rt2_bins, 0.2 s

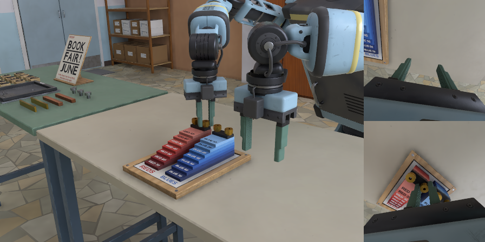R 569 1 92, 0 -1 -100, -95 30 0, 20. L 600 311 136, 1 -1 -100, -33 94 -1, 66. Base. Camera 994 852 434, -36 -87 -33, -92 40 -5

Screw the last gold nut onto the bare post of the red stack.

0 128 128 128 129 129 186 175 128 128 128 128 128 128 102 128 128 128
